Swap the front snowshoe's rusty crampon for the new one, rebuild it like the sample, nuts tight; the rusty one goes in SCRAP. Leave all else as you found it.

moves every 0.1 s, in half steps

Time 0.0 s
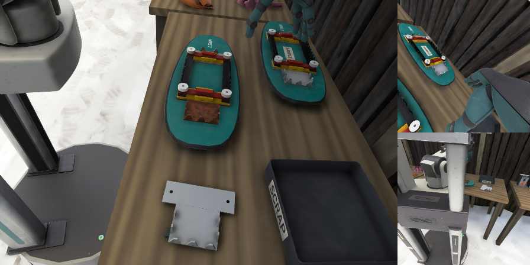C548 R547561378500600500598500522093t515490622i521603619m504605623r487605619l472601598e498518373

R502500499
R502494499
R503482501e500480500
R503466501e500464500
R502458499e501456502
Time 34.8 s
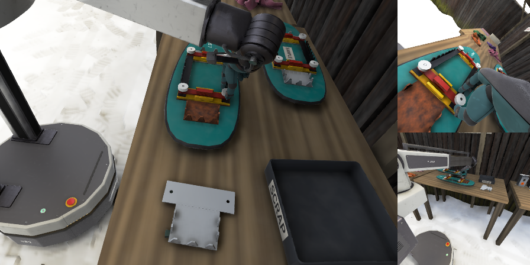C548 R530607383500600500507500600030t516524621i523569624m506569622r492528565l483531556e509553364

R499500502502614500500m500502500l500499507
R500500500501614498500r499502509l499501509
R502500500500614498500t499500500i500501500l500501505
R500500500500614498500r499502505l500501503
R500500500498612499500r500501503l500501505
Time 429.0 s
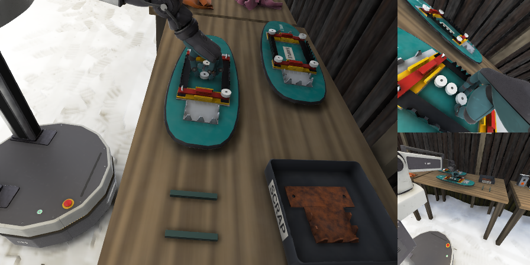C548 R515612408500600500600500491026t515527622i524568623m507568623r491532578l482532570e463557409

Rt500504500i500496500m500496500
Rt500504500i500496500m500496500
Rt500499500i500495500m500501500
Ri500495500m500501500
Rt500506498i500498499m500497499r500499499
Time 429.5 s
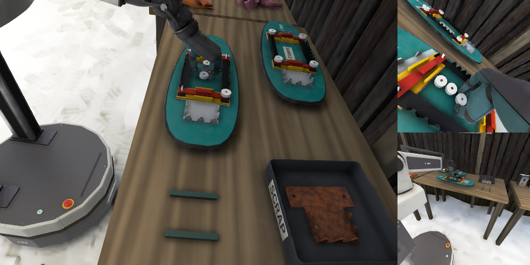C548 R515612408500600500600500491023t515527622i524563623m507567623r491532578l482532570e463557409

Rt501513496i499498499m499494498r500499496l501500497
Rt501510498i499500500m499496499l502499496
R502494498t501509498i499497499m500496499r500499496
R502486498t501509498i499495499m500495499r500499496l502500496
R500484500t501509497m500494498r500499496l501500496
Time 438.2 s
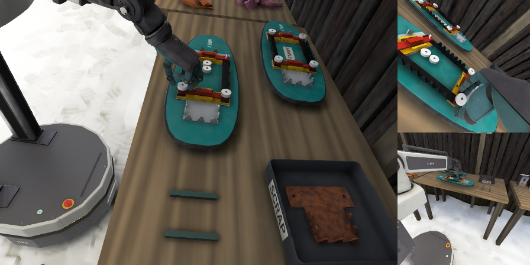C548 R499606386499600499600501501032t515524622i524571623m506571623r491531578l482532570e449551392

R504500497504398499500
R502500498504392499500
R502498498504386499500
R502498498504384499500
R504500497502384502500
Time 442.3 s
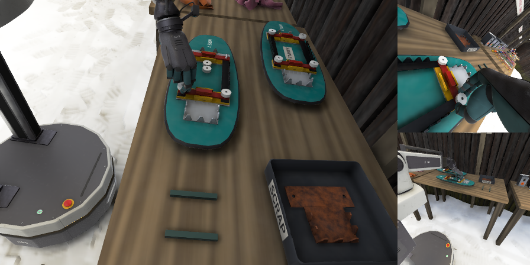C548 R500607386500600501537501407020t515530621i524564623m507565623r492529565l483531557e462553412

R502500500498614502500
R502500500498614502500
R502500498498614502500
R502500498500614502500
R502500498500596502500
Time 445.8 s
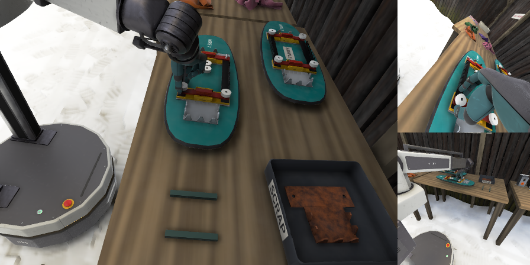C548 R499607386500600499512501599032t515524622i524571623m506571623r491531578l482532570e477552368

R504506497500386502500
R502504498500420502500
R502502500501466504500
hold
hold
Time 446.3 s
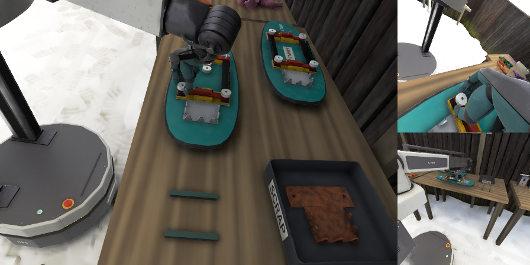C548 R500608386500600500455500589032t515524622i524571623m506571623r491531578l482532570e493554371

Rt500501500m500499500
Rt500504500i500497500m500495500
Rt500505500i500496500m500494500
Rt500505500i500496500m500494500
Rt500500499i500496500m500494500
Rt500499500i500496500m500499500
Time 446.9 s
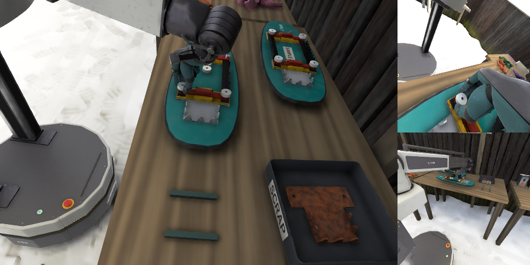C548 R500608386499600500455500589023t515528622i524566623m506565624r491531578l482532570e493554371

Ri500496500
Ri499495499
Rt501505499i499498500m500495499
Rt501511497i499496499m500492498r500499496l501499498
Rt501514496i499494499m499491497l502499496
R500500498502518500500t501510497m499493497r500499496
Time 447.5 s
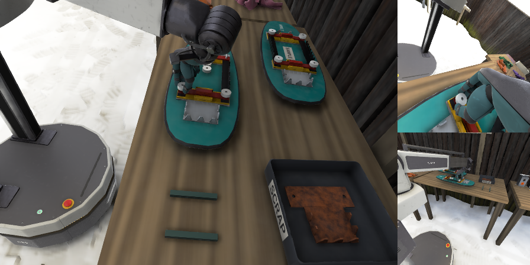C548 R499608386499600500455500589021t515528622i524564623m506564624r491531576l482531568e493554371

R500500498502544500500r500499496l502500496
R500500498500574500500r500499496l501499496
R500500498498598500500t502511497r500499496l501499496
R500500500500610500500t503513496i499494498m500492497r500499496l501499496
R500500500500614498500r500499496l501500497
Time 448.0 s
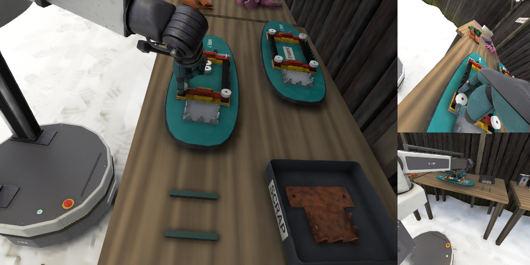C548 R499608386499600500527500596020t514528622i524563623m506564623r492529571l484530561e474553368

R500500500498614498500i499493498r500499496l500500497
R500500500498614498500r500499496
R500500500500614498500m500491497r500500496l500501498
R500500500500614498500
R500500500498610498500
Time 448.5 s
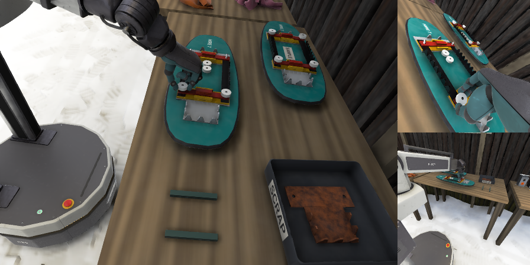C548 R500608386498600501595501532020t514529621i524564623m506564623r492528566l483531557e451553384

R500500500498604498500r500500497
R500500500498600498500
R500500502498598500500
R502500502498600500500
R502500500498606500500
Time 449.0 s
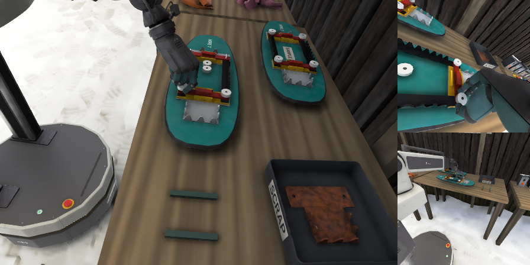C548 R500608386499600501575502433020t515529621i524564623m506564623r492528564l483531556e453553405

R502500500498612500500
R502500500496614501500
R502500500496614503500
R502500500498614502500
R502500500500614502500
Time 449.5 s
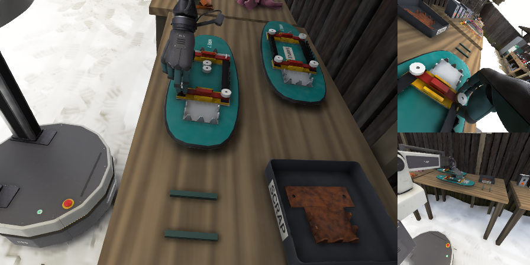C548 R500608386500600500477500403020t515529622i524564623m506564623r492528564l483531556e478553415

R502500500500614502500
R502498498500602502500
R502498498500562502500
hold
R502498500500504502500
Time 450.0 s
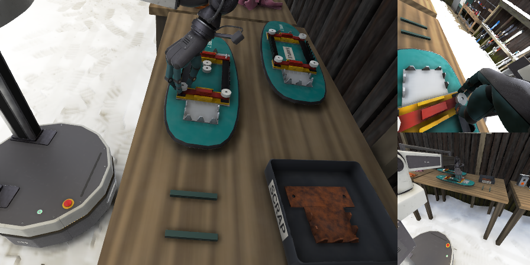C548 R500608386500600500420500441020t515529622i524564623m506564623r492528564l483531556e495554407

Rt502510497m500492497
Rt502508498i498494499m500493497
Rt501506499i499496499m500495498
Rt500502500i500499500m500499500r500500499
R502498500500498500500t500500499i501500500m499500500r500500501
Ri500501500m500501500r499500500
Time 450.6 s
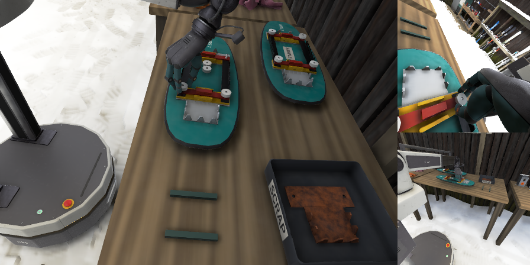C548 R500608386500600500420500440023t514527622i525565623m506565624r492528565l483531557e496554407

R502496500500494500500t500499500r500500499
R502494500500478500500t500499500i500501499m500501499r500500499
R500494500500456500500t500497500i500503499m500503499
R500496500500424500500t500497500i500505500m500506499r500500503l500500502
R502500500500398500500t501498500m500506499r500501506l500500509
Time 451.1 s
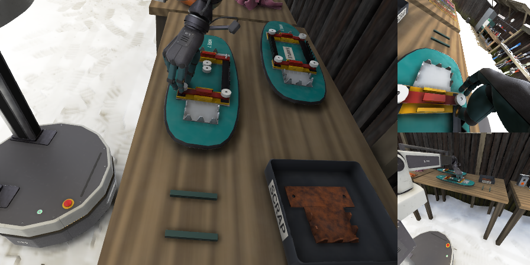C548 R500607386499600500454500411031t514525621i524570623m506571623r492528567l483531558e488552412

R500500500500388500500m500503500l500500506
R500500500502386500500i499501500m500499500r499503506l499501508
R500500500502386498500r499502505
R498500498502386498500m500499500r499501506
R498500500502384498500r500501503l500501502
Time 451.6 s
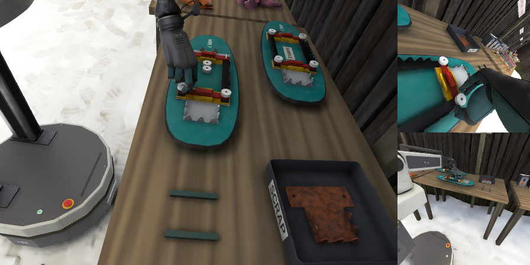C548 R500606386498600501558502418032t515524621i523571623m506571623r491531577l482532567e460552411

R500502498502388498500r500500502l500501502
R500502498502394498500l500500503
R500500498502398498500
R499498496502402498500
R499500496504402497500
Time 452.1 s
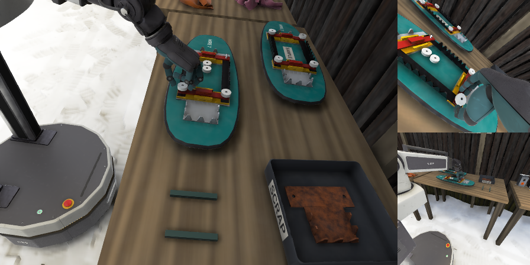C548 R499606386498600499600502503032t515524621i523571623m506571623r491531578l482532570e449551392

R502500498504398499500
R502500498504390499500
R502500498504386499500
R502500498504386501500
R502500498502386502500
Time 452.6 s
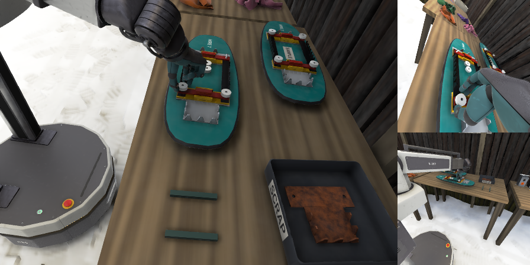C548 R499607386500600499547501588032t515524621i523571623m506571623r491531578l482532570e464552372

R504500497502386502500
R504504497503384504500
R502506498503384504500
R502506498503412504500
R502502500501458504500
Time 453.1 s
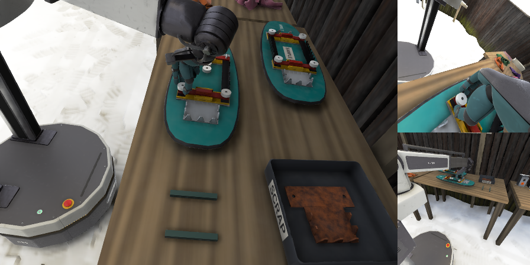C548 R500608386500600500457500590032t515524621i523571623m506571623r491531578l482532570e491554370

hold
hold
hold
Rt500502500i500498500m500497500
Rt500504500i500497500m500495500
Ri500497500m500495500
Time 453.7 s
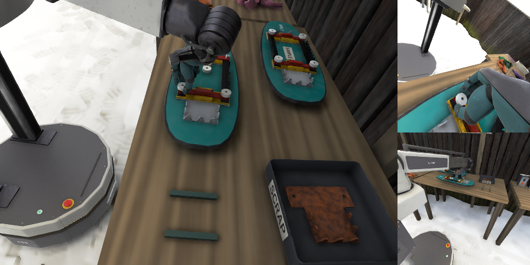C548 R499608386499600500455500590028t515526621i523570623m506568623r491531578l482532570e492554371

Rt500503500i500496500m500495500
Rt500499500m500495500
Ri500496500m500499500
Ri500496500
Ri500496500m500501499
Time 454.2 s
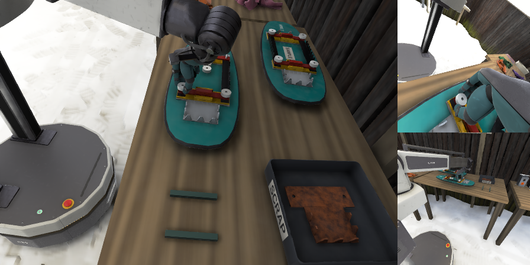C548 R499608386499600500455500590024t515526622i524564623m506565623r491531578l482532570e492554371

hold
Rt500505499m500496499r500500499
Rt501510498i499496499m500493499r500499496l501500497
Rt500506499i500498499m500496499l502499496
R502500498500514500500t500506499i499497499m500496499r500499496
R502500498500538500500t500507498i499496499m500495498r500499496l502500496
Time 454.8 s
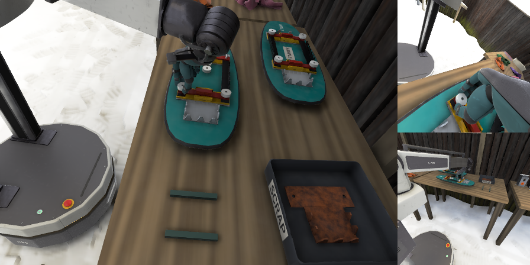C548 R499608386499600500463500593021t515528622i524564623m507565623r492530575l483531566e492554370

R500502500500566500500t501508498i499495499m499494498r500499496l501500496
R500502500500592500500t501508498m499493498r500499496l501499496
R502500500500608498500t502510497i499494499m499493497r500499496l501499496
R502500500500614498500t502511497m500492497r500499496l501500496
R500500500500612498500t501512497r500499496
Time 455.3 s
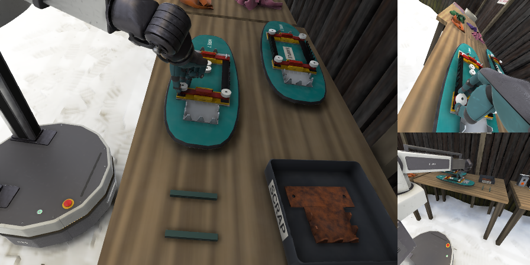C548 R499608386499600500543500590020t515528621i523563623m506564623r492529569l484530560e469553369

R500500500498614500500r500499496
R502502500498614500500i499494498r500500496l500500498
R502502500498612498500t502511496
R500502498498610498500
R500500498498604498500
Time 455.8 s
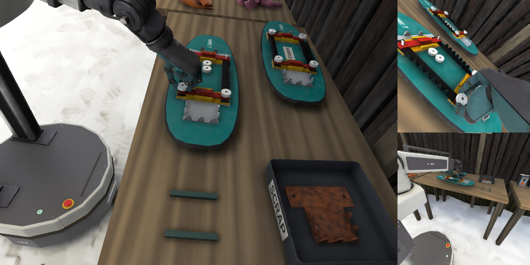C548 R500608386498600501600502495020t515530621i523564623m507565623r492528565l483531556e450553388

R500500500498600498500m499491497r500501498
R502500500496598499500
R502500500496598501500
R502500498498604500500
R502500498498610502500
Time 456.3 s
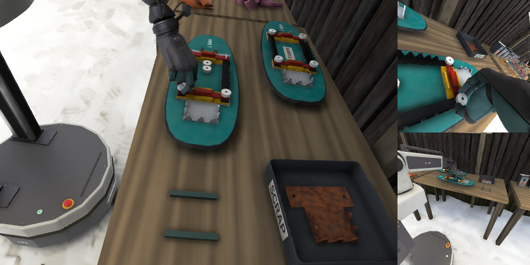C548 R500608386500600502562501422020t515529621i523563622m506564623r492529565l483531556e455553408

R502500498496614503500
R502500498496614503500
R500500498498614502500
R500500500498614502500
R500498500501614504500
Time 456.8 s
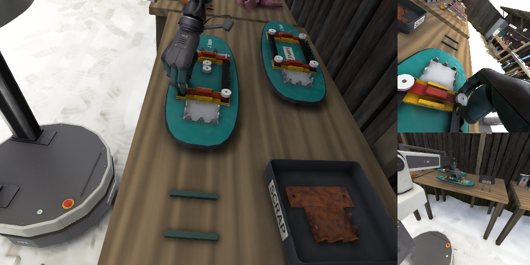C548 R500608386501600500450501413020t516529621i523563622m506564623r492529565l483531556e483554414

R500498500501608504500
R502498500501568504500
R502498500501526504500t500511497r500500498
hold
hold
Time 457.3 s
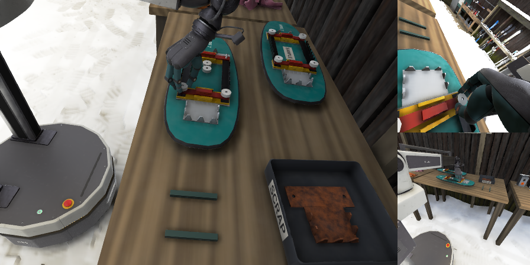C548 R500608385500600500419500441020t515529621i523563622m506564623r492529564l483531556e496554407

R500498500500498500500t500509497i500495499m500493497
Rt500503499i500498500m500497499r500500499
R500496502500498500500t500499500i500501500m500501500r500500501
R500494502500494500500r500500501
R502494500500480500500t500499500i499501500m500501500r500500499
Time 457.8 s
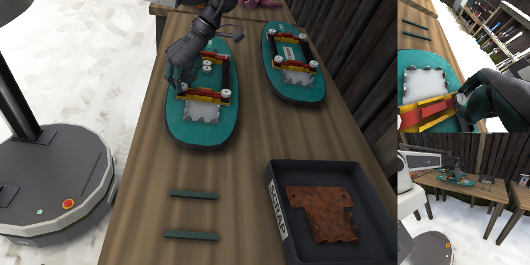C548 R500607386500600500422500438023t515527621i524565623m506566623r492529565l483531556e495553408

R502494500500458500500t500499500r500500499
R500496500502426500500t500497500i500502500m500502500
R500500500502400500500i500502500m500503500
R500500500500388500500t500499500i500502499m500503499
R500500500500386500500i500501500r500500501
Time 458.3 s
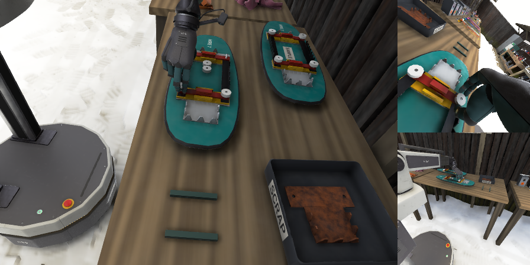C548 R500607386499600501483501401029t515525621i523568623m506569623r493529565l483531556e477552415

R500500500500386498500t500499500i500501500m500502500r499501506l500500506
R500500498500386498500i500502500l500499507
R500502500502386498500l499501509
R500502500502388498500t500500501r500501503l499501505
R498500498502392498500r500501503l500501504
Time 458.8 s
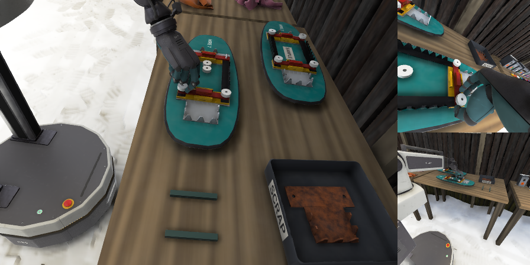C548 R500607387498600500585502447032t515524622i523570622m506571623r492530573l482531565e453552405

R499500496502398498500r500501503
R501500496504402497500r499501503l500501502
R501500496504400499500i500501501r499501503l500501502
R502500498504396499500l500501502
R502500498504392499500r500500502l500501502
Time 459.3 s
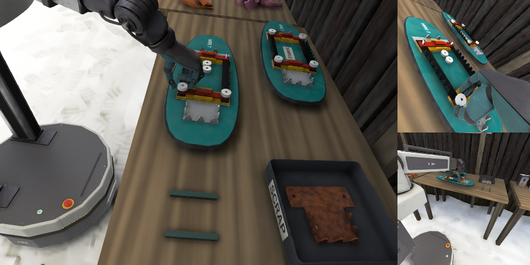C548 R499607386499600499592502540032t515524622i523571623m506571623r491531577l482532568e452552383

R502500498504388499500l500501502
R502500498504386499500
R502500498502384502500l500500502
R502500498502384502500
R502502498503386504500
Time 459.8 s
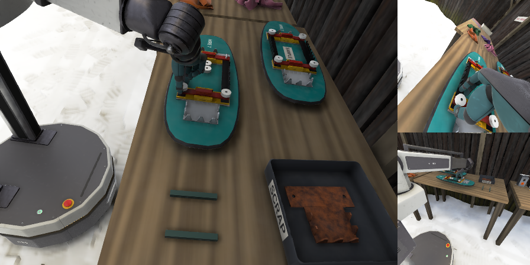C548 R499607386501600499507501600032t515524622i523571623m506571623r491531579l482532570e475552368

R502506498503386504500
R504506497503408504500
R504502497501454504500
R502500498500486502500
hold
